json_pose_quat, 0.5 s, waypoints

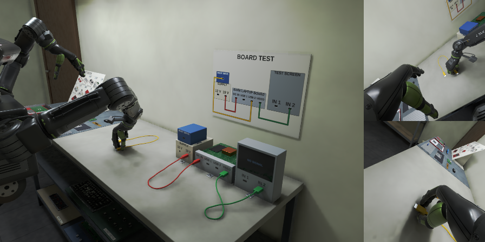R 480 8 15, -5 -1 -100, -3 100 -1, 26, tips 15 26 124, 24 67 125, 7 67 125, -10 40 66, -21 39 60. L 332 134 359, 0 0 -100, -100 0 0, 96, tips 15 12 123, 21 -106 124, 4 -106 125, -13 -107 122, -28 -104 102. Base. Camera -61 -1048 521, 63 71 -31, 75 -67 0
{"right": {"position": [0.480, 0.008, 0.015], "rotation": [0.025, 0.014, -1.000, 0.004], "gripper": 0.026, "thumb": [0.015, 0.026, 0.124], "index": [0.024, 0.067, 0.125], "middle": [0.007, 0.067, 0.125], "ring": [-0.010, 0.040, 0.066], "little": [-0.021, 0.039, 0.060]}, "left": {"position": [0.332, 0.134, 0.359], "rotation": [0.000, 0.707, -0.707, -0.001], "gripper": 0.096, "thumb": [0.015, 0.012, 0.123], "index": [0.021, -0.106, 0.124], "middle": [0.004, -0.106, 0.125], "ring": [-0.013, -0.107, 0.122], "little": [-0.028, -0.104, 0.102]}, "base": [0.000, 0.000, 0.000]}

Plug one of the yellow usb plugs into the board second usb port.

{"right": {"position": [0.480, 0.006, 0.013], "rotation": [0.026, 0.014, -1.000, -0.005], "gripper": 0.000, "thumb": [0.015, 0.033, 0.124], "index": [0.024, 0.057, 0.125], "middle": [0.007, 0.057, 0.125], "little": [-0.021, 0.039, 0.059]}}
